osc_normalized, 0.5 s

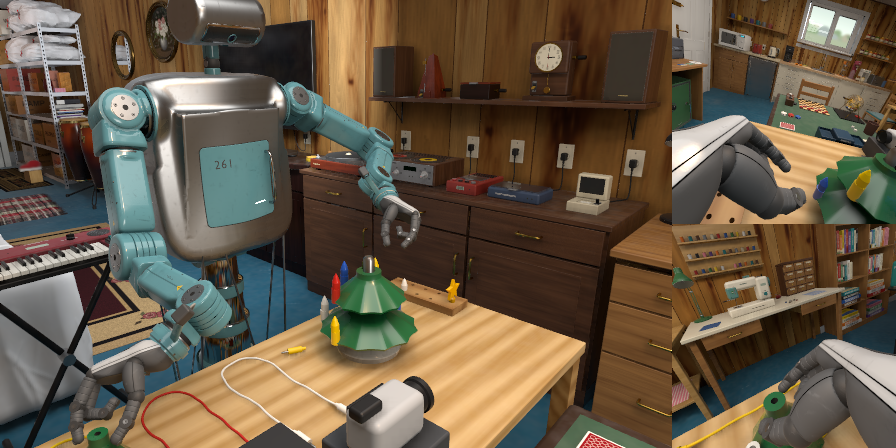R 496 -508 886, 53 -60 -61, -75 -66 0, 22, tips 15 21 124, 15 72 125, 6 43 75. L 478 168 981, 30 -76 -57, -93 -37 0, 13, tips 15 -27 124, 15 -67 125, 6 -43 73. Base. Camera 1116 -676 1345, -67 68 -29, 72 70 -2

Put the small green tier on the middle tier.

[0.000, 0.000, 0.000, 0.000, 0.000, 0.000, 0.77, 0.004, 0.037, 0.000, 0.002, -0.049, 0.001, 0.000, 0.000, 0.000, 0.000, 0.000, 0.000, 0.000, 0.000, 0.000, 0.75, 0.000, 0.000, 0.000, 0.000, 0.000, 0.000, 0.000, 0.000, 0.000, 0.000, 0.000, 0.000]
